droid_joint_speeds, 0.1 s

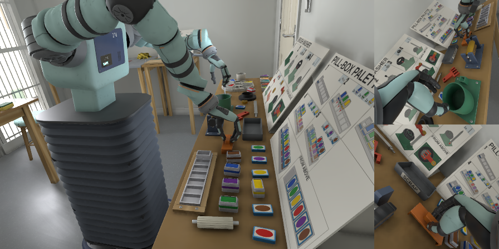R joints 107 41 -128 106 -156 53 -72, 521 -124 32, 0 0 -100, 100 1 0, 10, tips 13 28 104, 17 50 105, 3 50 105. L joints 40 66 -34 126 78 -80 54, 459 202 124, 0 1 -100, -87 49 0, 35, tips 13 -16 104, 18 -63 105, 3 -63 105. Torso joints 240. Base. Camera 586 -771 386, -26 87 -42, 97 24 -11

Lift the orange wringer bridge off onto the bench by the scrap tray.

[0.00, 0.00, 0.00, -0.01, 0.01, -0.01, 0.00, 0.86, 0.000, 0.000, 0.000, 0.000, 0.012, -0.002, 0.000, 0.000, 0.000, 0.00, -0.01, 0.00, -0.01, 0.00, 0.00, -0.01, 0.56, 0.000, 0.000, 0.000, 0.000, 0.000, 0.000, 0.000, 0.000, 0.000, 0.000, 0.000, 0.000, 0.00]
